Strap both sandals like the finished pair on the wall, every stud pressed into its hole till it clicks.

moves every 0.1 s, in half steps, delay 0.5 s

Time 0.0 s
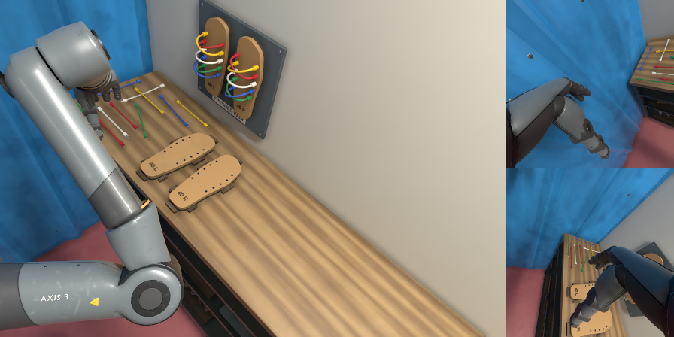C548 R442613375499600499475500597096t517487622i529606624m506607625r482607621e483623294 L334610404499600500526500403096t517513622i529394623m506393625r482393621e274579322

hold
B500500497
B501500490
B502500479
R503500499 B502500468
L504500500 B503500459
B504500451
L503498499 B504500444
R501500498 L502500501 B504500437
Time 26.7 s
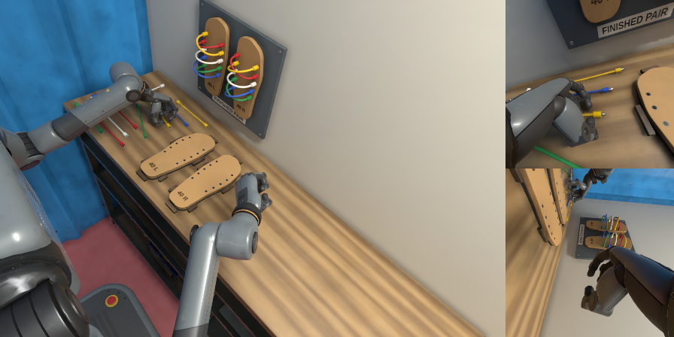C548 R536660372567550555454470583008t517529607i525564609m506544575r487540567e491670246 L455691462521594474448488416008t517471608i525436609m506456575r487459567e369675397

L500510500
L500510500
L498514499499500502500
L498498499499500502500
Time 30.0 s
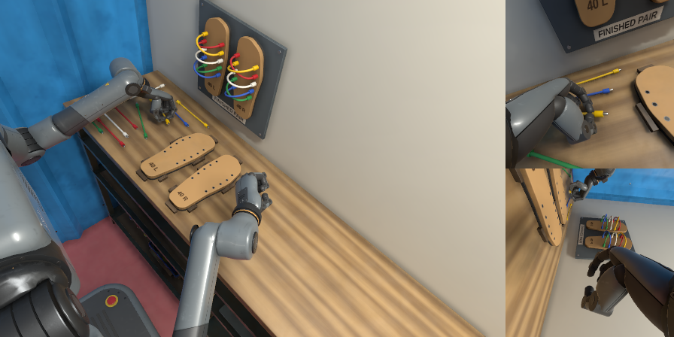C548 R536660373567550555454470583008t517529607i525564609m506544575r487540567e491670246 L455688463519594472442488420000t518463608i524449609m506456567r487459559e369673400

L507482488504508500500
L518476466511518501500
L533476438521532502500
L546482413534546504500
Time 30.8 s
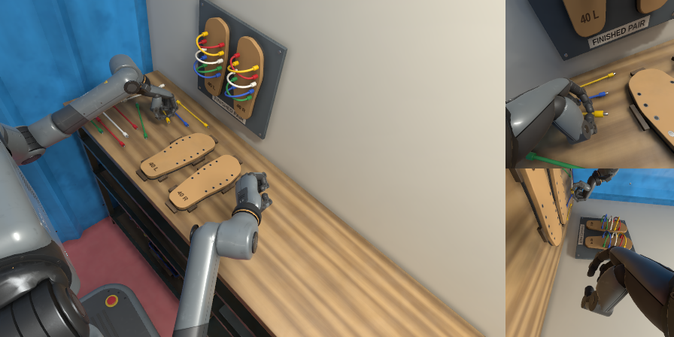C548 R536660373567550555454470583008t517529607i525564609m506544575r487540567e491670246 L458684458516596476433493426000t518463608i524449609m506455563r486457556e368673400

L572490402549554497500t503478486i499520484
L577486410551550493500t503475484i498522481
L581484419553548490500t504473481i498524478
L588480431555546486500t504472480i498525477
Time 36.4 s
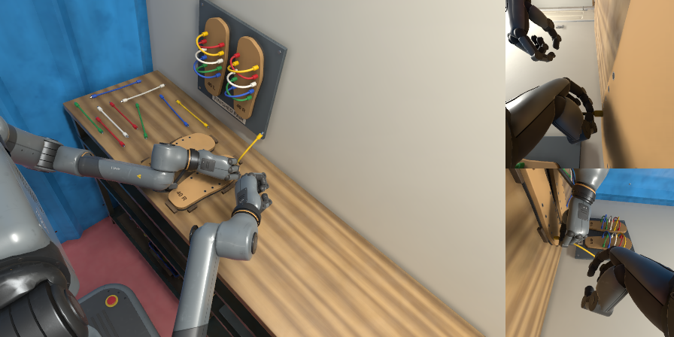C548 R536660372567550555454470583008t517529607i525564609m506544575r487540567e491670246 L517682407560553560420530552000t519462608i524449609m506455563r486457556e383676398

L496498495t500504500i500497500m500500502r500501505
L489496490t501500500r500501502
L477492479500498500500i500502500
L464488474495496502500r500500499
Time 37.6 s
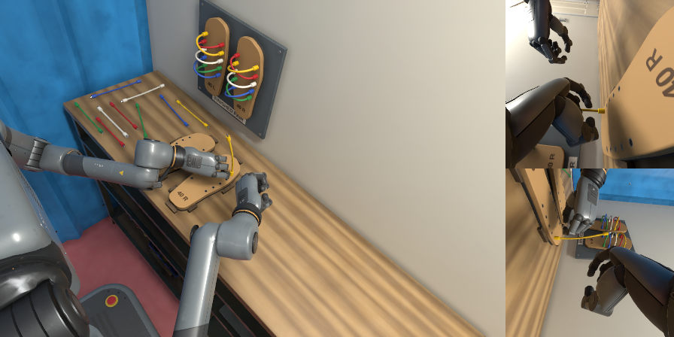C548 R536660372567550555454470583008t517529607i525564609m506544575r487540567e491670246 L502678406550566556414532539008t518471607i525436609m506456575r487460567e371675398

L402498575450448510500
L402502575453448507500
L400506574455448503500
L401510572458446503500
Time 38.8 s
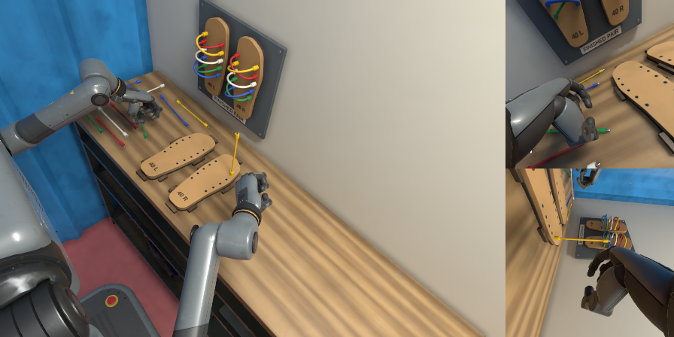C548 R536660373567550555454470583008t517529607i525564609m506544575r487540567e491670246 L438679450518597484439498421008t518471607i525436609m506456575r487460567e350673389

L500512500
hold
L500500500
hold
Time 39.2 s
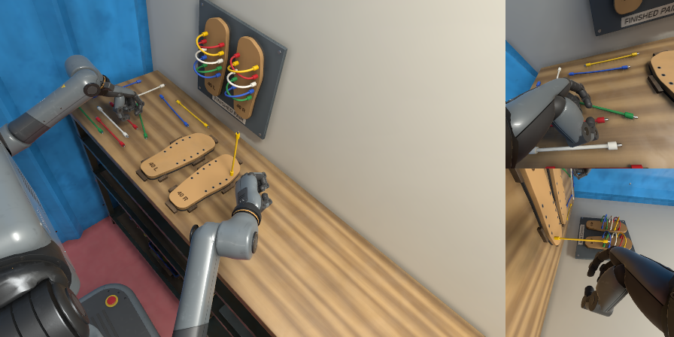C548 R536660373567550555454470583008t517529607i525564609m506544575r487540567e491670246 L426687457525594476458488410008t518471607i525436609m506456575r487460567e349675384

hold
L500502496
L499504493
L498504490500498500500
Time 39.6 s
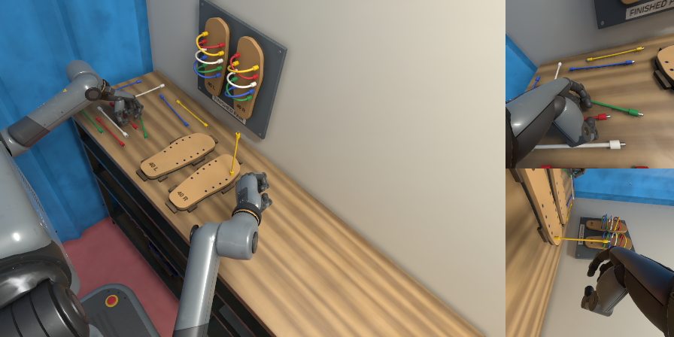C548 R536660373567550555454470583008t517529607i525564609m506544575r487540567e491670246 L426690457524594476458488410008t518471607i525436609m506456575r487460567e348675384

L497506492
L498510495
L501512498
L500512500
L500510500
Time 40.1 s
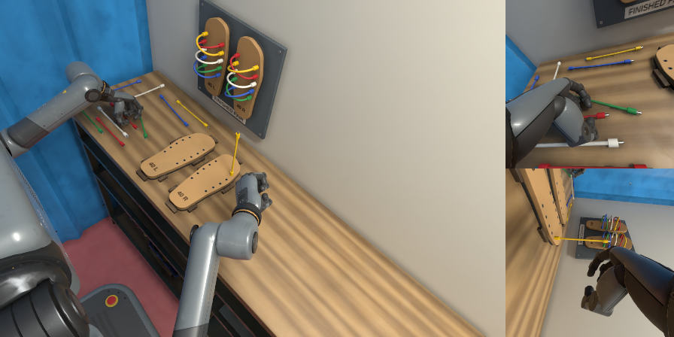C548 R536660373567550555454470583008t517529607i525564609m506544575r487540567e491670246 L426690456524594476459488410008t518471607i525436609m506456575r487460567e348675382

L500510500
L500512500
L500512500
L498498499
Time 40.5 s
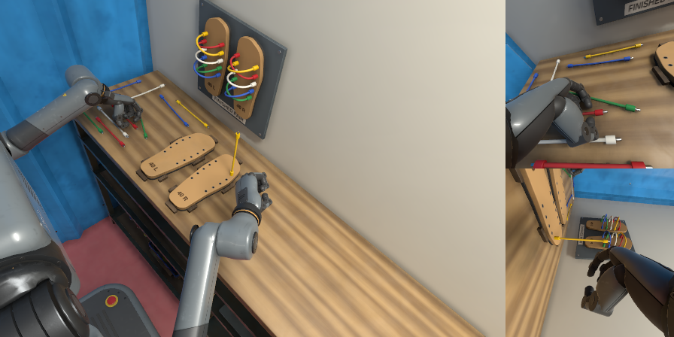C548 R536660373567550555454470583008t517529607i525564609m506544575r487540567e491670246 L426693455524594476459488410008t518471607i525436609m506456575r487460567e348676381

L498498499
Li500500501
hold
hold
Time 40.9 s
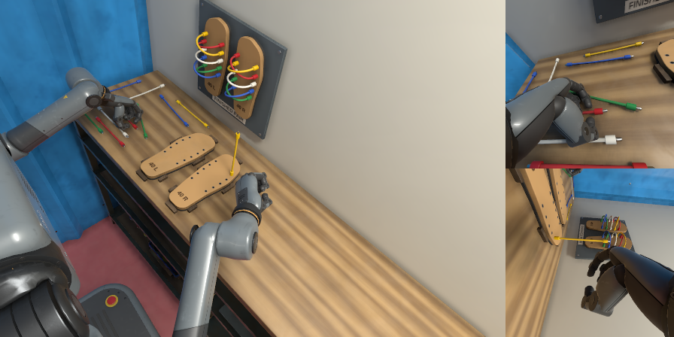C548 R536660372567550555454470583008t517529607i525564609m506544575r487540567e491670246 L426694456525594477459489410008t518471607i525437608m506456575r487460567e348676380

hold
L501502498t500496500i500505500
L501504498
Li500505500
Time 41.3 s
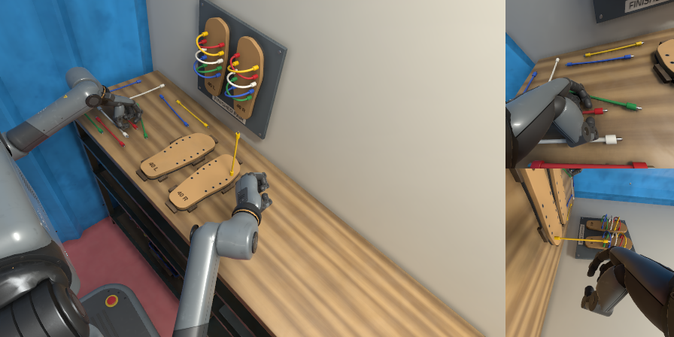C548 R536660373567550555454470583008t517529607i525564609m506544575r487540567e491670246 L426694456524594476459488410008t518471607i525437609m506456575r487460567e348676380

L498504499t500498500i500505500
Lt500498500i500505500
Lt500497500i500504500
Lt500497500i500504500
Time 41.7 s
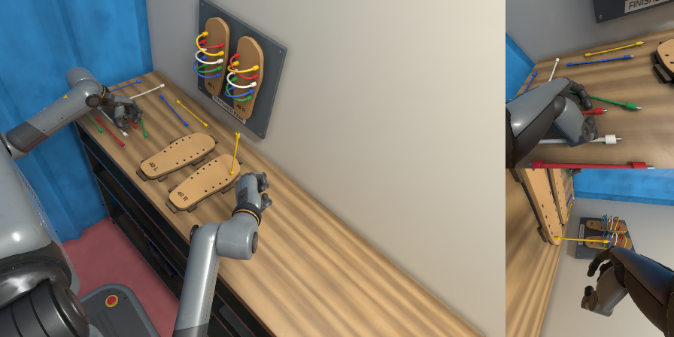C548 R536660373567550555454470583008t517529607i525564609m506544575r487540567e491670246 L426694455524594476459488410003t518468607i525440609m506456575r487460567e348676380

Lt500496500i500504500
Li500504500
Lt499500500i500501500
Lt501489494i499510493m500500498r500500498
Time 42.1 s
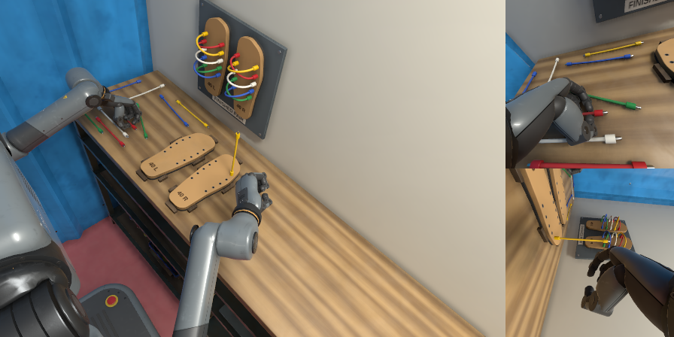C548 R536660372567550555454470583008t517529607i525564609m506544575r487540567e491670246 L426694455524594476459488410000t518466607i525446608m506456575r487460567e348676380

Lt503478487i499519485m500500497r500500497
L500498500t505471480i498524478m500500497r500500497
L500492500t505473482m500500497r500500497
L502484501t504474483i498522481m500500497r500500497
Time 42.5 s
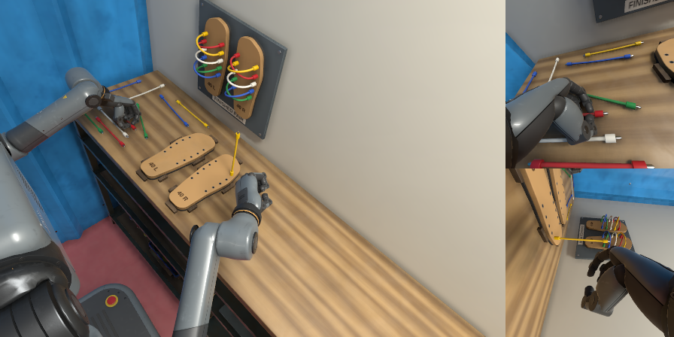C548 R536660372567550555454470583008t517529607i525564609m506544575r487540567e491670246 L426694455524594476459488410000t518465608i524448609m506456575r487460567e348676380

L500478500t503478487i498519485m500500497r500500497
L500476500t502482489i499516488m500500497r500500497
L500476500t501486492i499513491m500500497r500500497
L500484500t501487493i499512492m500500497
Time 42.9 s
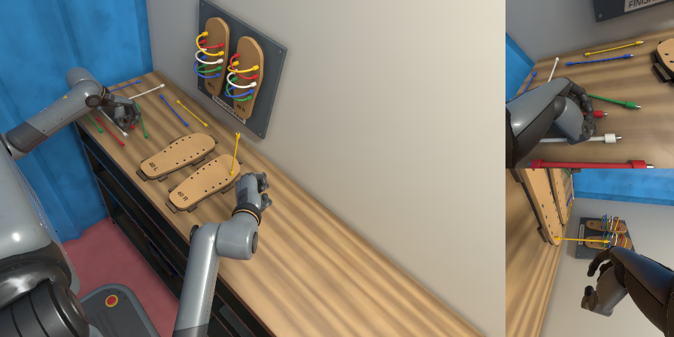C548 R536660373567550555454470583008t517529607i525564609m506544575r487540567e491670246 L426693455524594476459488410000t518463607i524449608m506456571r487460564e348676380

Lm500500497r500499497
Lm500500497
Lm500499498
L500496500500502500500r500499499
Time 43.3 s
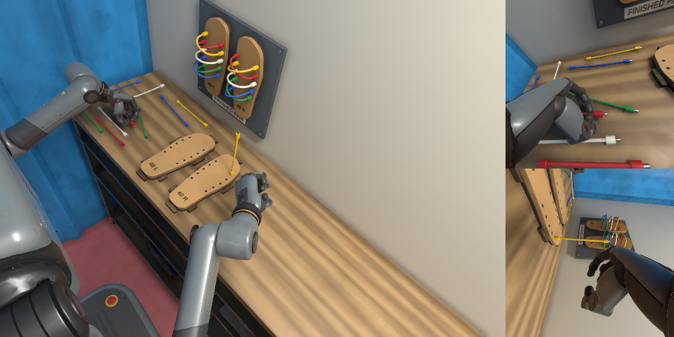C548 R536660373567550555454470583008t517529607i525564609m506544575r487540567e491670246 L426688455524594476459488410000t518463607i524449608m506456568r487460560e348675382

L505484498503506499500m500499499r500498499
L515466492507512499500
L535444480516526499500
L556430466526542498500
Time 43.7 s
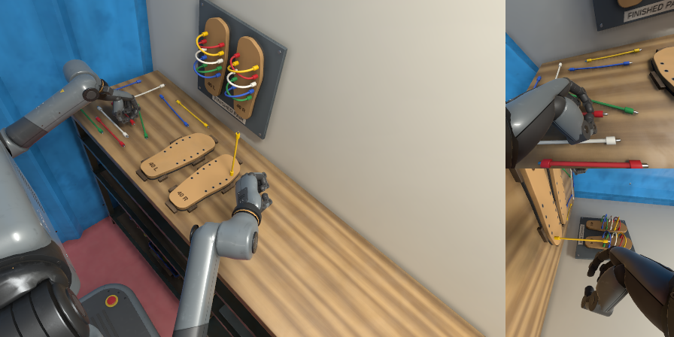C548 R536660373567550555454470583008t517529607i525564609m506544575r487540567e491670246 L426688455524594476459488410000t518463607i524449608m506456564r487459557e348675383

L574428458535552498500
L583434454542558497500t502485492i499514491
L589442452546558495500
L591450451548556494500t502482490i499516489
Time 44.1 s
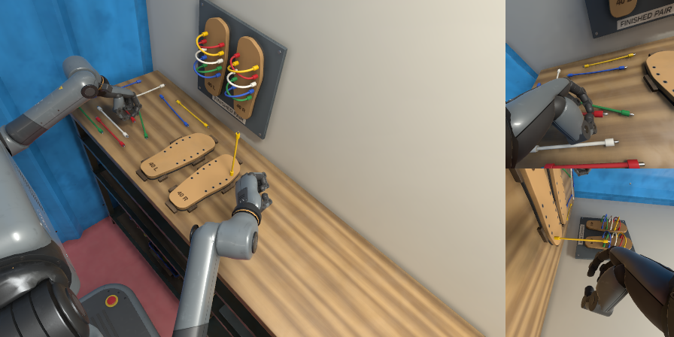C548 R536660373567550555454470583008t517529607i525564609m506544575r487540567e491670246 L430680453522595480449494414000t518463607i524449608m506455563r486457556e348674386

L596462451551554493500t503479488i499518486
L599472450554552492500t503477485i498521483
L600484451557550491500t504474483i498523481
L602496452557548490500t505472480i498524478
